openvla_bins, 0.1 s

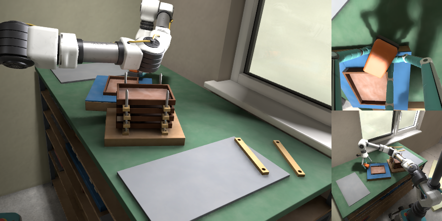R -122 -164 1288, -18 93 32, 84 32 -44, 35, tips 0 -44 198, 5 13 194, -4 13 194. Base. Camera 1290, 8 -89 -44

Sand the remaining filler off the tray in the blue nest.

124 130 125 128 128 128 29 128 128 128 128 128 128 128 128 128 128 128 128
